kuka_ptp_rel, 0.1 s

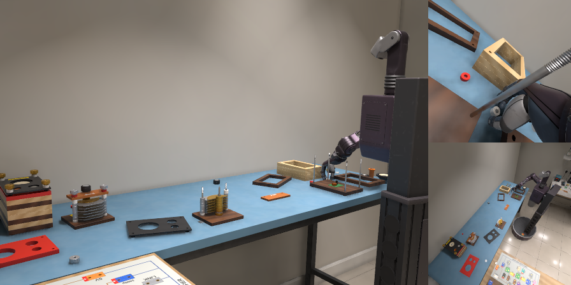R joints 86 40 -119 106 34 -50 87, 519 -118 14, 0 0 -100, 99 14 0, 22, tips 13 22 105, 20 57 106, 5 57 105, -8 34 55, -18 33 50. Torso joints 646. Base. Camera -974 1063 455, 92 -36 -15, -37 -93 1

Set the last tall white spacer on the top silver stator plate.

GRIP(14.2)
SET_thumb({thumb_x 0.1, thumb_y 1.4, thumb_z 0.0})
SET_index({index_x 0.0, index_y -2.4, index_z 0.1})
SET_middle({middle_x 0.0, middle_y -2.0, middle_z 0.1})
